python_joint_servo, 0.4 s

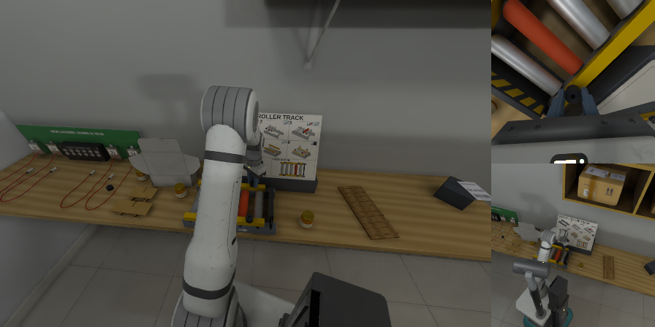R joints 82 31 105 0 45 37, 128 -519 91, 0 0 -100, 87 -49 0, 28. Torso joints 515. Base. Head -70 39. Camera -47 69 698, 26 -73 -63, -94 -34 0
arm.servo_j([1.439, 0.534, 1.824, -0.004, 0.786, 0.644])
arm.gripper.move(0.028)
torso.move(0.515)
base.move(0.000, 0.000, 0.000)
head.move(-1.226, 0.677)

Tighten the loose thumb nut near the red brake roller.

arm.servo_j([1.441, 0.531, 1.830, 0.001, 0.775, 1.527])
arm.gripper.move(0.023)
head.move(-1.224, 0.677)
